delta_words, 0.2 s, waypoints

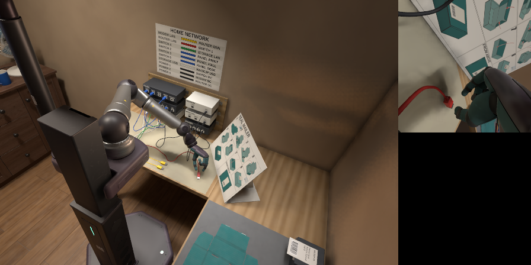R 89 947 815, -5 83 -56, 100 -1 -9, 13, tips 15 27 124, 15 66 125, 6 43 74, -10 40 66, -22 39 59. Base. Camera 997, 6 64 76, 100 -9 0

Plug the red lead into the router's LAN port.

R left 3 down 21 near 2 tipaway 6 ccw 5 tipright 2 close 1t500500500i500500500m500500500r500500500l500500500 B500500500
